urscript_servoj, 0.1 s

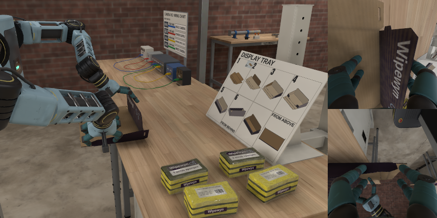R joints 70 80 -98 125 -66 41 24, 350 -152 42, 2 70 -71, -100 3 0, 68, tips 19 -41 131, 19 43 131, -19 43 131, -19 -43 131. L joints 89 33 -111 121 -141 75 100, 475 74 47, 60 -1 -80, 80 -3 60, 89, tips 18 53 131, 19 -52 131, -19 -52 131, -19 53 131. Torso joints 782. Base. Camera 277 -1018 460, 30 89 -36, 95 -32 -1
servoj([1.2254, 1.4016, -1.7077, 2.1883, -1.1604, 0.7192, 0.4248]) # right
rq_move(100) # right
set_thumb([0.019, -0.041, 0.131]) # right
set_index([0.019, 0.043, 0.131]) # right
set_middle([-0.019, 0.043, 0.131]) # right
set_ring([-0.019, -0.043, 0.131]) # right
servoj([1.5491, 0.5783, -1.9427, 2.1101, -2.4615, 1.3086, 1.7409]) # left
rq_move(51) # left
set_thumb([0.018, 0.053, 0.131]) # left
set_index([0.019, -0.052, 0.131]) # left
set_middle([-0.019, -0.052, 0.131]) # left
set_ring([-0.019, 0.053, 0.131]) # left
set_torso([0.782])
set_base([0.000, 0.000, 0.0000])

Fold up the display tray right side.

servoj([1.2542, 1.3310, -1.6751, 2.1301, -1.1427, 0.7528, 0.4600]) # right
rq_move(96) # right
set_thumb([0.019, -0.043, 0.131]) # right
servoj([1.5387, 0.5727, -1.9533, 2.1078, -2.4865, 1.3099, 1.7572]) # left
rq_move(28) # left
set_index([0.019, -0.063, 0.129]) # left
set_middle([-0.019, -0.064, 0.129]) # left
set_base([0.000, 0.000, -0.0002])
